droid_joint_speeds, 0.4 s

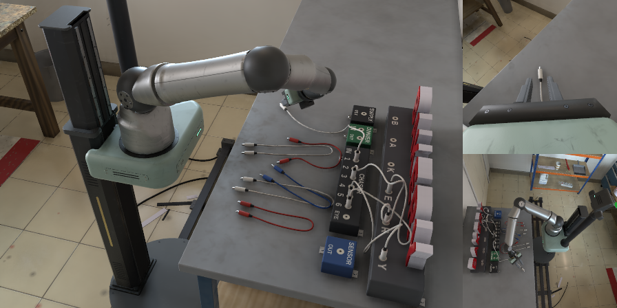R joints 17 64 60 109 -13 41 87, 370 338 877, -47 52 -71, 75 67 0, 30. Torso joints 532. Base. Camera 589 -947 1764, -24 72 -65, 96 28 -4

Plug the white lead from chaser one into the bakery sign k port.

[-0.12, 0.07, -0.07, 0.02, -0.02, -0.15, 0.01, 0.81, 0.000, 0.000, 0.000, 0.000]
